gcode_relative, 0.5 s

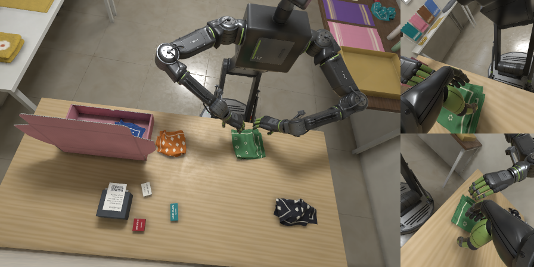R 373 -126 95, 1 -1 -100, -10 100 -1, 56, tips 15 11 124, 21 82 125, 4 82 125, -12 83 122, -27 85 110. L 360 51 78, -1 1 -100, 60 80 0, 56, tips 15 -12 125, 21 -83 125, 4 -82 126, -13 -82 121, -28 -85 110. Base. Camera 905 -343 1082, -43 6 -90, -8 99 10

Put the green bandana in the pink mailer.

T1 G91 G1 X0.0 Y0.0 Z0.0 A0.0 B0.0 C0.0 S55.2
T2 G91 G1 X37.8 Y7.3 Z14.3 A-0.2 B-0.4 C16.6 S55.8
